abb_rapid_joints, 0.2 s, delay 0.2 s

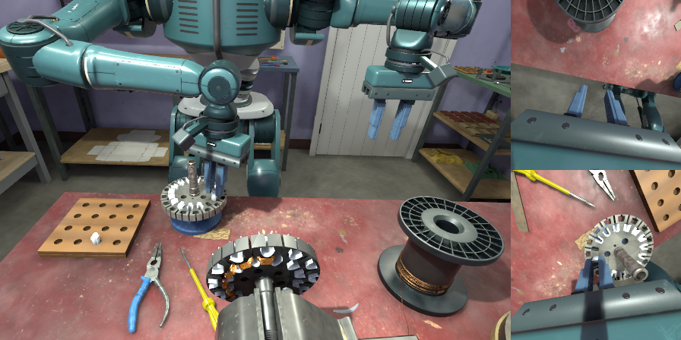R joints 75 11 -93 98 -106 91 110, 380 14 95, 2 -8 -100, -37 -93 6, 11. L joints 75 83 -73 128 -90 94 -136, 332 341 206, -1 1 -100, 0 -100 -1, 33. Torso joints 391. Base. Camera 844 77 432, -85 3 -53, 0 100 4
T_ROB_R: MoveAbsJ [75.4,11.0,-93.4,98.5,-106.5,90.6,110.1], vmax, fine, tool0;
T_ROB_R: g_MoveTo 10.8;
T_ROB_L: MoveAbsJ [75.3,83.0,-72.8,127.8,-89.8,93.9,-135.6], vmax, fine, tool0;
T_ROB_L: g_MoveTo 33.0;
Set_torso [391.4];
Set_base [0.0,0.0,0.0];

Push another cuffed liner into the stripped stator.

T_ROB_R: MoveAbsJ [74.5,13.3,-92.5,99.6,-106.5,88.1,108.8], vmax, fine, tool0;
T_ROB_R: g_MoveTo 6.7;
Set_base [-0.1,0.2,0.0];
